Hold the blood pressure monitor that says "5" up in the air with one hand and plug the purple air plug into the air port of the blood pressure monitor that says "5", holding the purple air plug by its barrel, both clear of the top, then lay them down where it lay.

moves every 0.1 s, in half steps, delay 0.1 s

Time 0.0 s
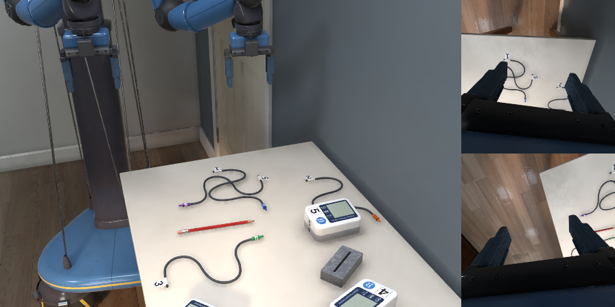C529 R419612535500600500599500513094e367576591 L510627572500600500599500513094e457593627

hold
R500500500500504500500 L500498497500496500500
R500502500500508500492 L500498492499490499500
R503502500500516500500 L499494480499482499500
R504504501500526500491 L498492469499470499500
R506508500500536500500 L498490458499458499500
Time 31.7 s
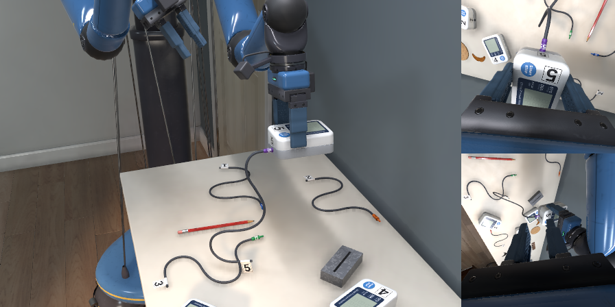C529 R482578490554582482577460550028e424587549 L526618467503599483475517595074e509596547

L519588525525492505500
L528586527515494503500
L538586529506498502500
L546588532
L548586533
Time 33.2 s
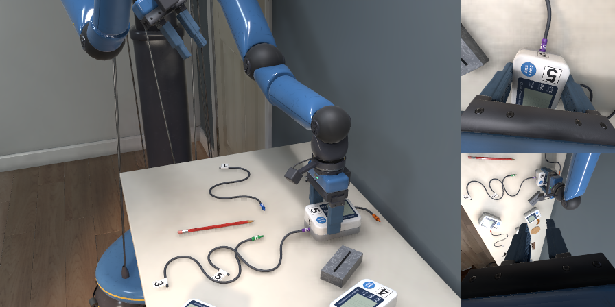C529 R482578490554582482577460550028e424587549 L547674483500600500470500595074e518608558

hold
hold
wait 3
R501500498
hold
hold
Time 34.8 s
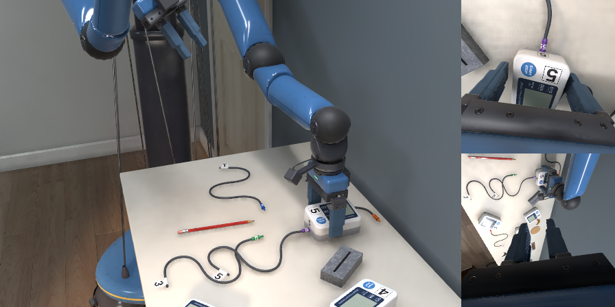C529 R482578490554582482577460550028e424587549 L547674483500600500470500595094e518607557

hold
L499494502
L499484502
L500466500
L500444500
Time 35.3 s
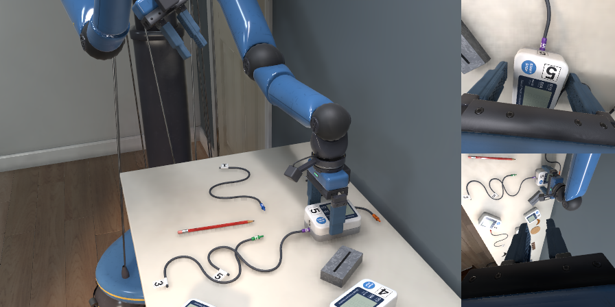C529 R482578490554582482577460550028e424587549 L547671483500600500470500595094e518608558

L500428500
L499420502
L499428502
L500448500
L500470500
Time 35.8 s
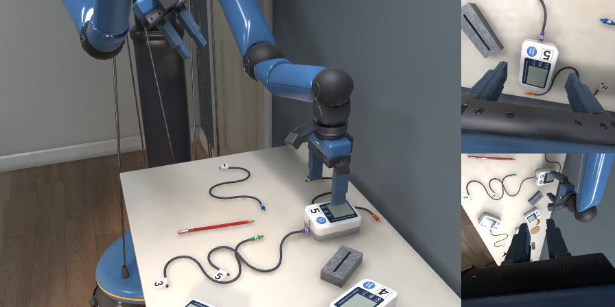C529 R482578490554582482577460550028e424587549 L547653483500600500470501595094e518607557

hold
hold
hold
hold
hold
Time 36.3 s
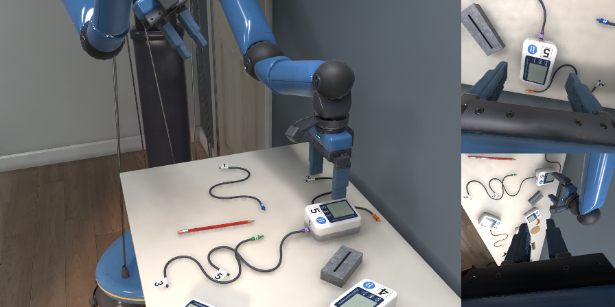C529 R482578490554582482577460550028e424587549 L547650483500600500470500595094e519606557

hold
hold
hold
hold
hold
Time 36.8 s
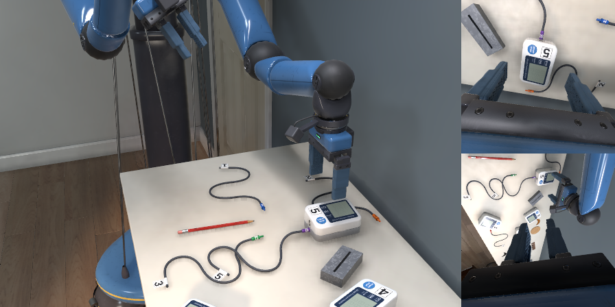C529 R482578490554582482577460550028e424587549 L547650483500600500470500595094e519606557

done
